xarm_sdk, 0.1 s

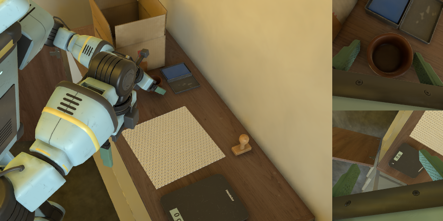R 428 64 1142, 0 0 -100, 0 100 0, 110. L 310 588 821, 32 57 -75, 87 -50 -1, 96. Camera 699 -421 1840, -21 64 -73, 94 34 2
right.set_servo_cartesian([427.6, 64.1, 1141.7, 179.9, -0.3, 179.9])
right.set_gripper_position(850)
left.set_servo_cartesian([310.1, 588.2, 821.4, -179.2, -41.1, 59.6])
left.set_gripper_position(743)

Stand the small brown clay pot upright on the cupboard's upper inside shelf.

right.set_servo_cartesian([427.3, 64.1, 1143.5, 179.9, -0.2, 180.0])
left.set_servo_cartesian([310.9, 588.0, 822.9, -179.5, -41.2, 59.8])
